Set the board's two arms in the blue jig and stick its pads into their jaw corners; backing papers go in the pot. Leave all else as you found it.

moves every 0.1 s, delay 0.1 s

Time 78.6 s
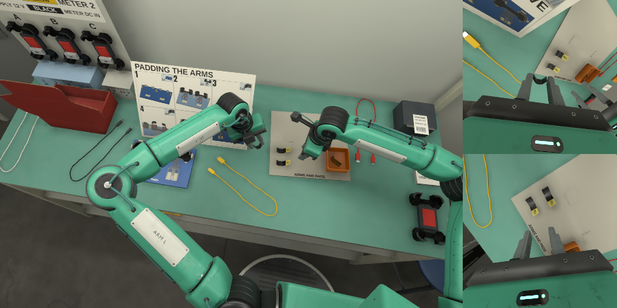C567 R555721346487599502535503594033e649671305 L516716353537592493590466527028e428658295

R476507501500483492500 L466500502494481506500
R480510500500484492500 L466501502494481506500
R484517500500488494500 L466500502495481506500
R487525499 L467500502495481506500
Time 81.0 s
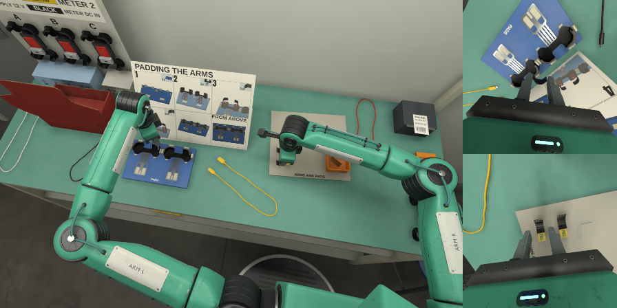C567 R542736346500600500509500600033e627677308 L427720359503600500452502588028e409673268

L483515500500490502500
L492516500501495501500
L498512499
hold
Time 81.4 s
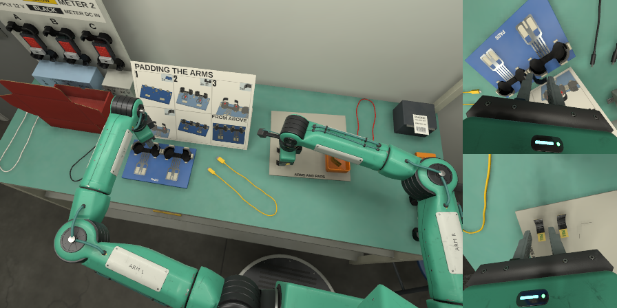C567 R542736346500600500509500600033e627677308 L421727359500600500441500581028e408675267

L501500498
hold
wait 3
R502499498 L503498499
hold
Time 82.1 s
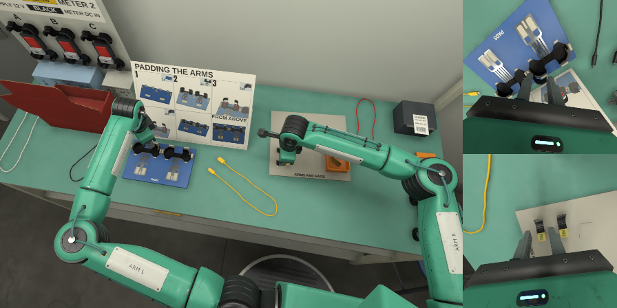C567 R542736346500600500509500600033e627677308 L421728359500600500441500581028e408675267

hold
R501499499
hold
R501499499500499500500 L501499499
R500502499 L501503498
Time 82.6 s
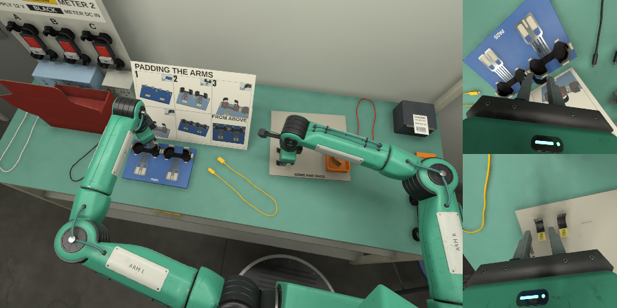C567 R542736346500600500509500600033e628677308 L421727359500600500441500581028e408675267

R499507499500499500500 L501509498500499500500
R499513498500498500500 L502514498
R499516498 L502517499499499500500
R500516499500499500500 L502516499
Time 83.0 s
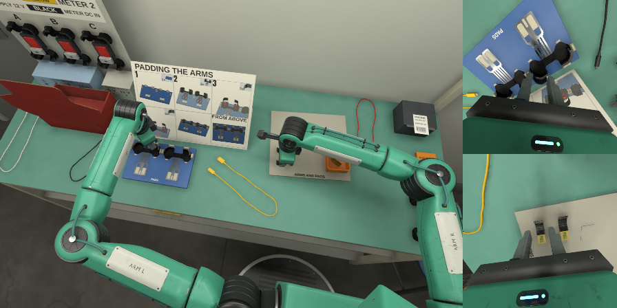C567 R541739346500600500507500600033e627679308 L422731359500600500441500580028e408676267

R500515499500500500497 L503514500
R501511499 L503510500
R501507498500500500497 L502506500
R501503499 L501502499
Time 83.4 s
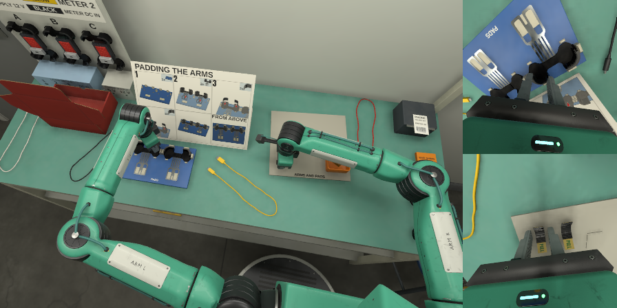C567 R541745346500600499507501600030e627683309 L422738359500600499440501580028e409676268

R500501499500500500497 L501500499
hold
R500499498501500500497 L501499499500500500511
hold
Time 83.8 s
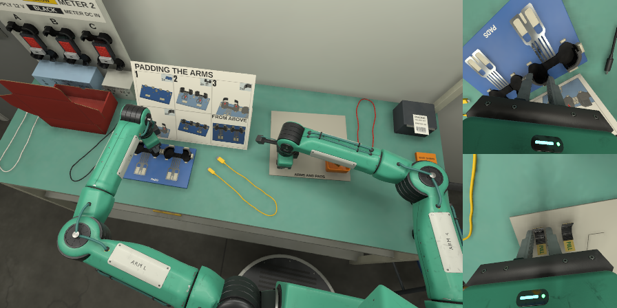C567 R541746346500600499507501600024e626683309 L422739359500600499440501580029e409676268

R501499499500500500497
hold
R501499499500500501497
hold
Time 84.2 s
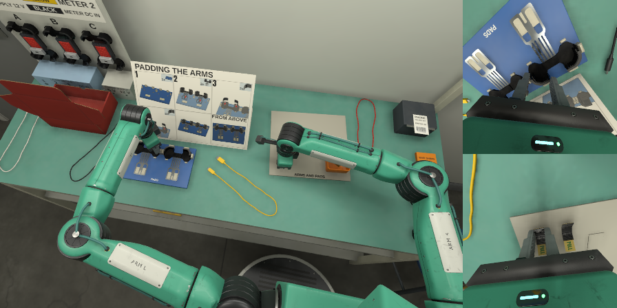C567 R541746346500600500507500600019e626683309 L423739360500600499440501580039e409676268

hold
hold
R500495499 L499496499
R500490499e496493500 L497493501e501499502
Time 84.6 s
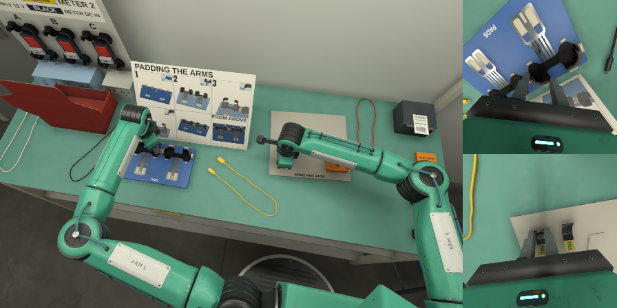C567 R541746346500600500507500600017e627683309 L422739359500600499440501580039e409676268

R501484499 L491494506501501501500e503498506
R501481499 L487498510e505495510
R501476499 L490505508
R501472499 L496511504
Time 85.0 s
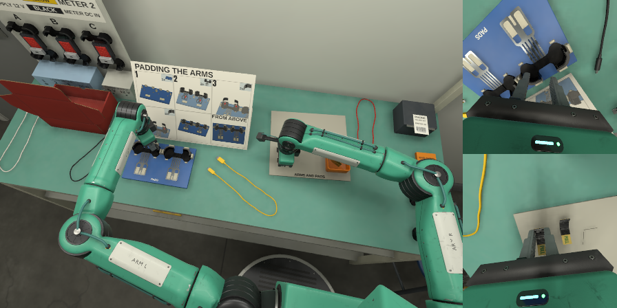C567 R541740346500600500507500600017e627680308 L418737363500600500441500581039e409675270

R501477499 L499513500
R501484499 L501509499
R501492498 L503505500
L504501501
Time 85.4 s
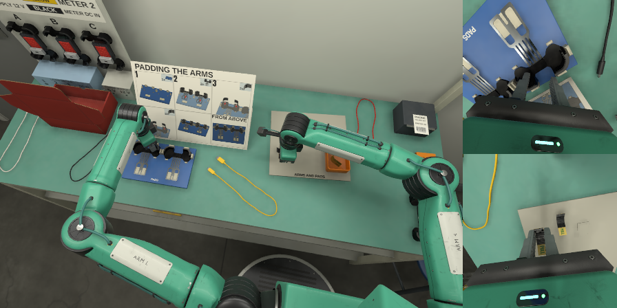C567 R541731346500600500507500600017e627675308 L418743363499600500441500581039e410676271

L504498501
L503498500
hold
hold
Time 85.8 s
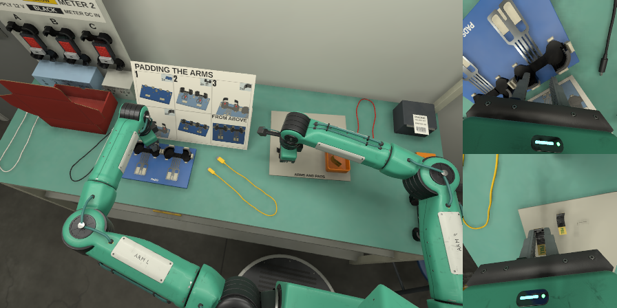C567 R541731346500600500507500600017e627675308 L419743364499600500441500581039e410675272

L499498498
L498498497
L501499499
L504499501
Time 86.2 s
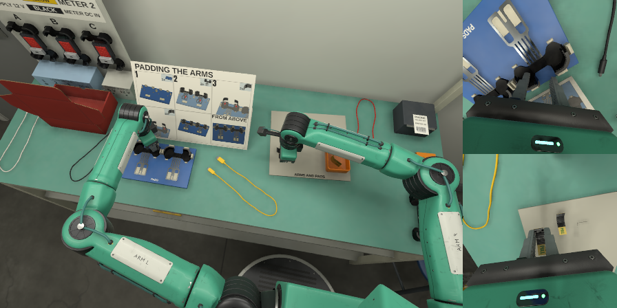C567 R541731346500600500507500600017e627675308 L418743364499600500441500581039e410676272

L504498501
hold
L500498498
L498498497
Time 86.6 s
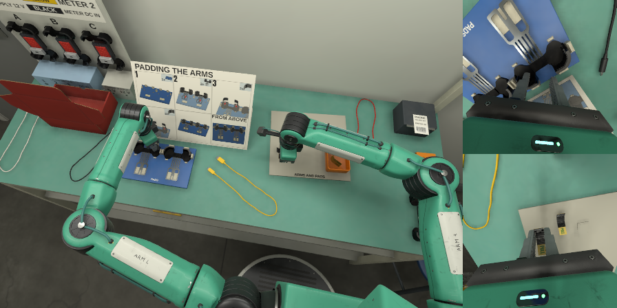C567 R541731346500600500507500600017e627675308 L419743364499600500441500581040e411675272

R501499499 L500498499
L504499501
L505499501
hold
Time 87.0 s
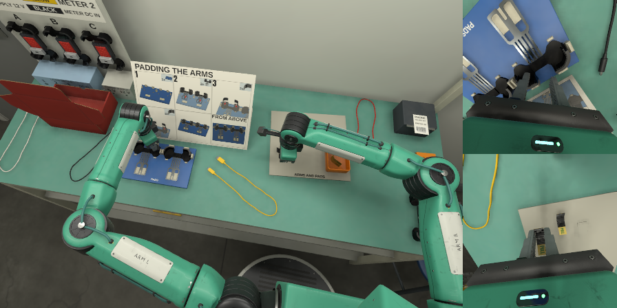C567 R541731346500600500507500600017e627675308 L419743364499600500441500581039e411675272

L500499498
L498499496
L501499498
L505498501
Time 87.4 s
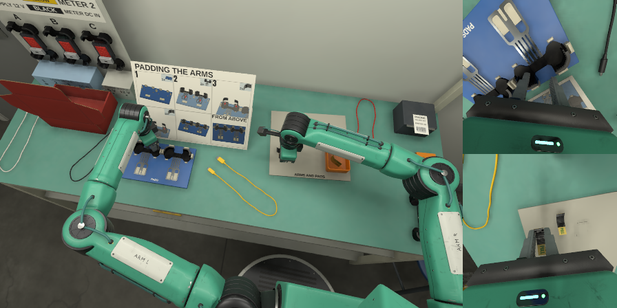C567 R541731346500600500507500600017e627675308 L418743364499600500441500581039e410676272

L505498502
hold
hold
hold
hold
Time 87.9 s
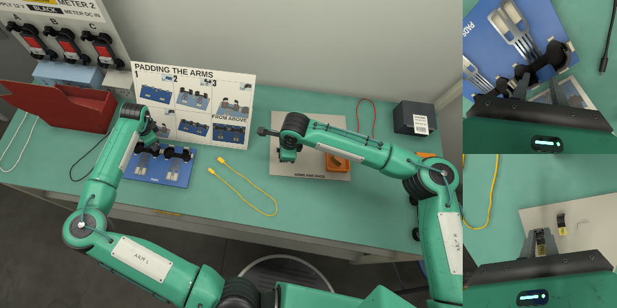C567 R541731346500600500507500600017e627675308 L419743364499600499441500581040e411675273

hold
R502499500
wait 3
L500499499
L497497497
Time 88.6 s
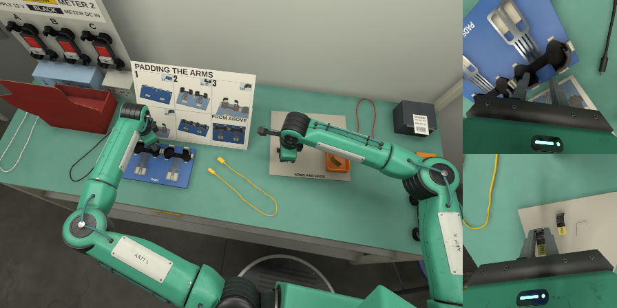C567 R541731346500600500507500600017e627675308 L419743364499600499441500581040e411675273

L496489496
L498481495
L504476491
L509477487
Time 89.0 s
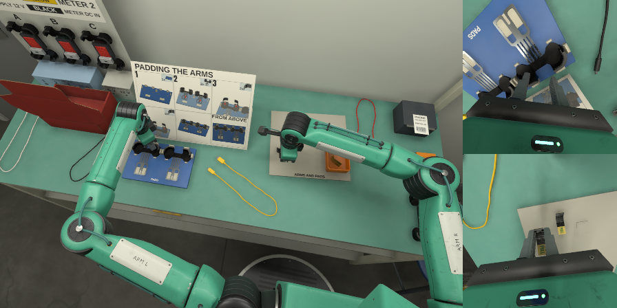C567 R542731347500600500507500600017e628675308 L418738363499600500441500581039e410676271

L510482487
L508488491
L505494495
hold
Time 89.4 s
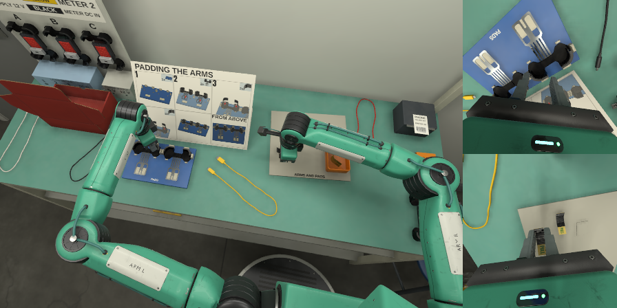C567 R541731346500600500507500600017e627675308 L421732359499600500441499581039e408676267

hold
hold
R500495498500502501500 L501493498500504499500
R501491499500504502500 L502488498500509498500
R503485499501509504500 L505482498500514498500
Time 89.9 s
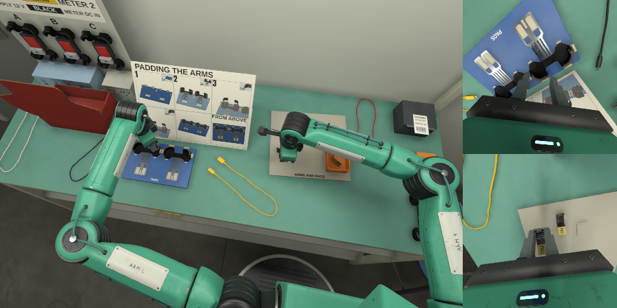C567 R541731346499600500508500600017e627675308 L421731359500600500442500582039e408676266

R506482499501513506500e515494498 L509478498500518497497
R513484498501515507500e523494497 L515479497500522496500
R520487498500516508500 L520483496500523496497
R525492498499517508500 L527487496500523496500e503493505
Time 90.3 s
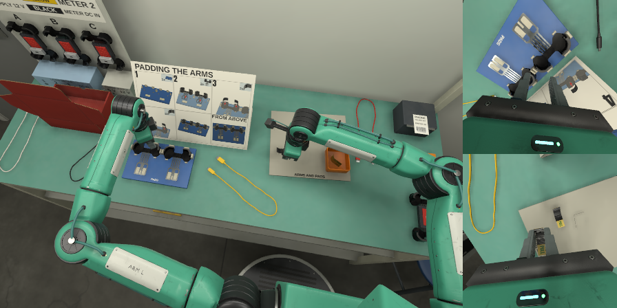C567 R544725346492600502524501597017e634672308 L425724358504600500465502594036e408675267

R528495498499517508500 L531490495501524496497e503493506
R530496497499517509500 L533493494501524495500
R530496497498517509500 L533494494501523495497
R530496497497517508500 L533494494502523495500
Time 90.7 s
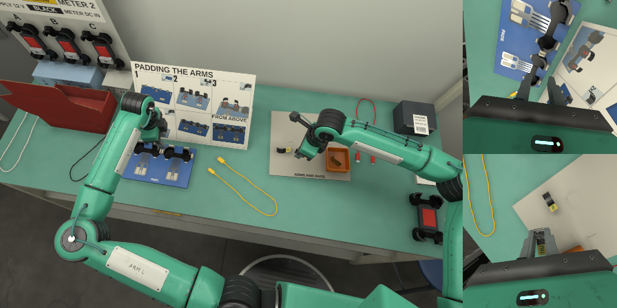C567 R555722346480598504547506588017e651674305 L437720357510600498499502600031e409674268

R529496497497517508500 L533494494502523495497
R530496497497517509500e536506484 L533495494503523495500
R530496498497516509500 L534494494503523495497e504493507
R530495497496516509500 L534493494503523495500
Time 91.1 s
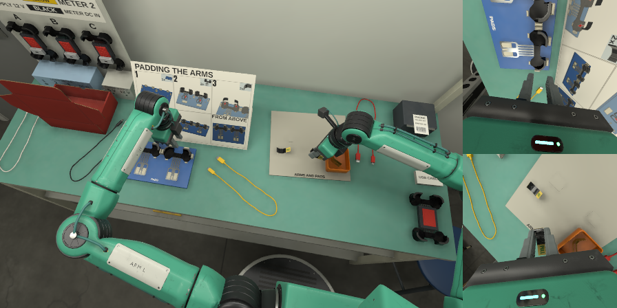C567 R567721346469595506566517573017e667677299 L451718355516599497533497594025e410673270

R530495497495516509500 L534493494503523495497
R530497497494516509500 L533495493504523495500
R529496498494515510500 L533494494504523495497
R530495497494515510500 L533494494504523495500
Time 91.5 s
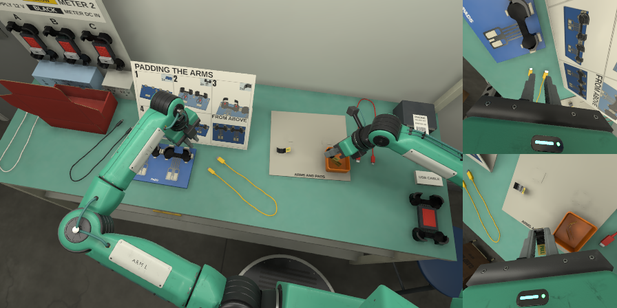C567 R579719345458591508578531554017e681681291 L465716354521598496562490577019e411670273

R531496497494515510500 L534494494505523494500
R530495497493515509500 L534493494505522494500
R529495497493514510500 L533494494505522494500
R530495497493514510500e522507476 L533494494506522495500
